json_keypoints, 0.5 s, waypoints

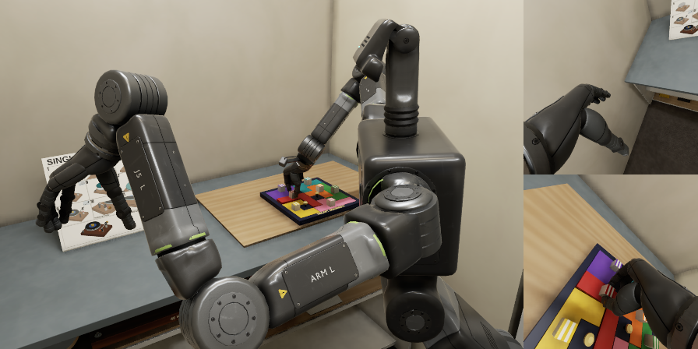R 289 -529 53, -4 -2 -100, 63 -77 -1, 8, tips 16 30 124, 16 62 125, 7 45 63, -10 42 56, -22 42 51. L 514 313 381, 0 0 -100, -100 0 0, 96, tips 15 12 123, 21 -106 124, 4 -106 125, -13 -107 122, -28 -104 102. Base. Camera 145 824 680, 17 -91 -38, -98 -17 -4
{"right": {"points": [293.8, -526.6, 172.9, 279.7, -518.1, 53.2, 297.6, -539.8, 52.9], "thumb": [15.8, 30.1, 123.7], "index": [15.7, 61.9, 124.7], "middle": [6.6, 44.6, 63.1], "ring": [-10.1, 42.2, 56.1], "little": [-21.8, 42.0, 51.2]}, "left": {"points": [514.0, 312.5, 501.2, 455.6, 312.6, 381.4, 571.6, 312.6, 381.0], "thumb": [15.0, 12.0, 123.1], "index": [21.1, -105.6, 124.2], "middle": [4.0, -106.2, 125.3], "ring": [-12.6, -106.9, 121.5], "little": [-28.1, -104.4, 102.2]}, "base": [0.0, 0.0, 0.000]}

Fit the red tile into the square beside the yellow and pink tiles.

{"right": {"points": [296.7, -519.1, 169.3, 282.6, -519.6, 49.7, 295.3, -535.0, 50.0], "thumb": [17.3, 43.0, 119.8], "index": [17.4, 50.6, 121.0], "middle": [6.6, 44.7, 63.0], "ring": [-10.6, 41.7, 56.5], "little": [-21.0, 41.1, 52.0]}, "left": {"points": [514.4, 312.4, 501.1, 455.8, 312.5, 381.4, 571.8, 312.5, 380.8]}, "base": [-0.1, -0.2, 0.000]}
